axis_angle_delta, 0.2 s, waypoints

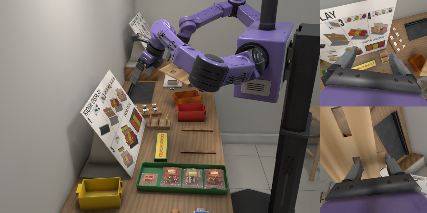R 510 -124 204, 34 6 -94, 94 -3 33, 64. L 469 289 284, 50 -4 -87, -9 -100 0, 94. Base. Camera -128 1340 725, 40 -81 -43, -90 -43 -3

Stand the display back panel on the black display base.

right position: 3.9 1.4 1.9; rotation: 0.13 -0.97 0.22 13.6; gripper: 5.4
left position: 0.0 0.0 0.0
base: 0.0 0.0 0.0
